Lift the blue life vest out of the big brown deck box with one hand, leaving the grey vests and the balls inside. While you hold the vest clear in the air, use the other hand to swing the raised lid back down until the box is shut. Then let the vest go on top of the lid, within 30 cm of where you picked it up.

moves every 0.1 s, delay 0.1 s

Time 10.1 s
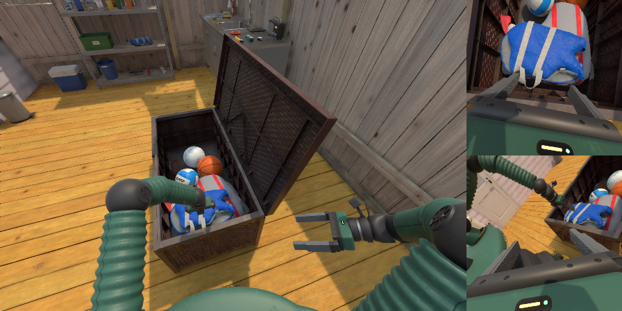C545 R552649307413547515535538586110e575555265 L460722364493595530597500524110e440594303

R499520499e500522501 L499520499e499522500
R499520499e500522501 L499520499e500522500
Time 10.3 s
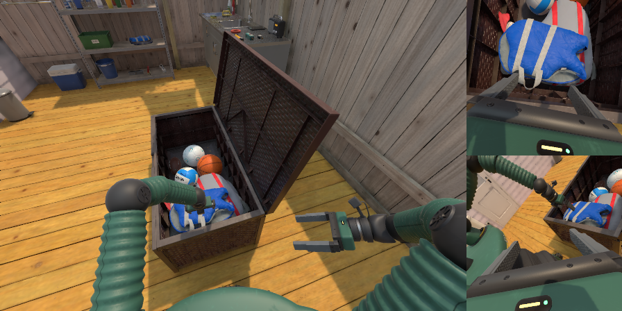C545 R552649307413547515535538586110e575553265 L460721364493595530597500524110e440592303

R499520499e500521500 L500520499e500522500
R500519499e500521500 L500519499e500522500
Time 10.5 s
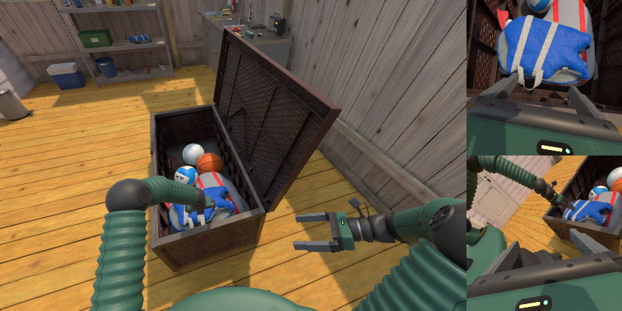C545 R552649307413547515535538586110e575554265 L459721364493595530597500524110e440592303

R500519499e500521500 L500520499e500522500
R499518499e499521500 L499518500e499521500
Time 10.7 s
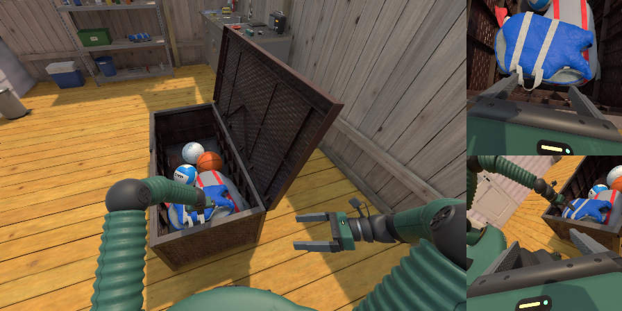C545 R552649307413547515535537586110e575553265 L459721363493595530597500524110e440592303

R499515499e498520498 L500515500e498519499
R499511499e498516498 L500511499e498515499
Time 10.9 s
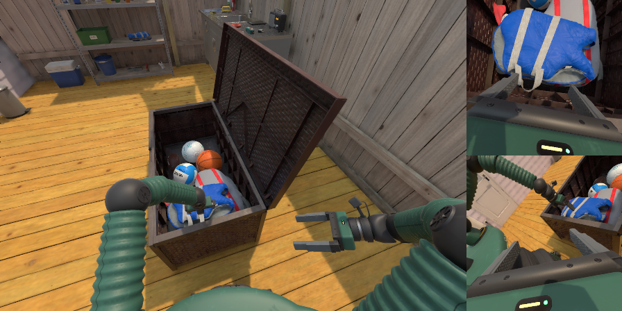C545 R552648307413547515535538586110e575553265 L459721364493595530597500524110e440592303

R500507499e499511499 L499507499e499511499
R500504499 L499503500
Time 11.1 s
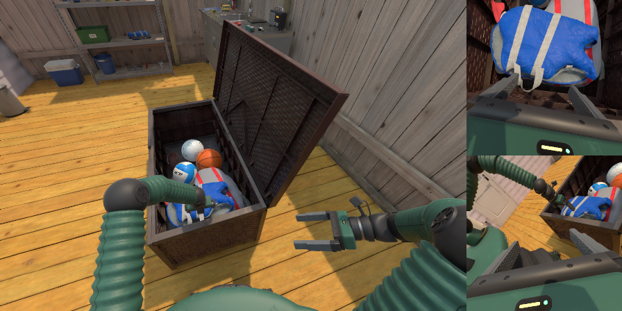C545 R552647307413547515535538586110e574553264 L460720363493595530597500524110e440592302

hold
hold
